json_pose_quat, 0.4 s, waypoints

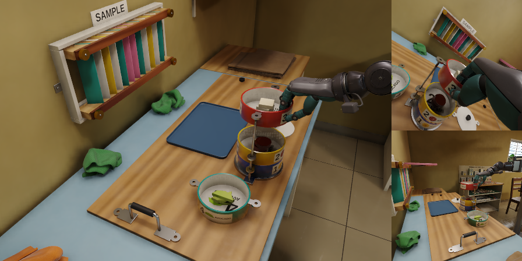R 586 -422 223, 33 -17 -93, 76 -53 37, 4, tips 15 39 122, 20 61 122, 4 54 123, -12 55 119, -27 67 108. Base. Camera 758 237 640, 7 -81 -58, -100 -7 -2
{"arm": {"position": [0.586, -0.422, 0.223], "rotation": [0.158, 0.867, 0.459, 0.110], "gripper": 0.004, "thumb": [0.015, 0.039, 0.122], "index": [0.020, 0.061, 0.122], "middle": [0.004, 0.054, 0.123], "ring": [-0.012, 0.055, 0.119], "little": [-0.027, 0.067, 0.108]}, "base": [0.000, 0.000, 0.000]}

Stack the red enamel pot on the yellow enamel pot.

{"arm": {"position": [0.586, -0.423, 0.218], "rotation": [0.159, 0.867, 0.460, 0.106], "gripper": 0.000, "thumb": [0.016, 0.054, 0.116], "index": [0.020, 0.054, 0.121], "middle": [0.004, 0.052, 0.121], "ring": [-0.012, 0.054, 0.119], "little": [-0.027, 0.066, 0.108]}}
